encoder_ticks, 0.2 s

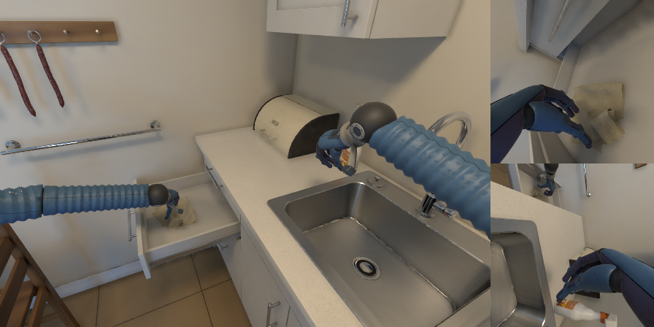R joints 110 43 -86 90 81 -59 -22, 909 -205 1087, 47 -24 -85, 45 89 0, 18, tips 15 25 144, 23 58 142, 6 58 142, -11 58 138. L joints 97 51 -109 88 41 -58 65, 894 453 701, 6 27 -96, -98 -17 -11, 49, tips 15 -10 144, 23 -74 142, 6 -74 142, -11 -74 138. Torso joints 245. Camera 241 -167 1457, 80 31 -51, 36 -93 0
3304,2537,1074,3075,2974,1382,1794,18,15,25,144,23,58,142,6,58,142,-11,58,138,3155,2631,809,3047,2516,1391,2788,49,15,-10,144,23,-74,142,6,-74,142,-11,-74,138,245

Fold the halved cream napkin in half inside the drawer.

3304,2537,1075,3075,2974,1382,1793,18,14,25,144,23,59,142,6,58,142,-11,58,137,3145,2624,820,3040,2493,1317,2869,49,15,-9,144,23,-74,142,6,-74,142,-11,-74,137,245
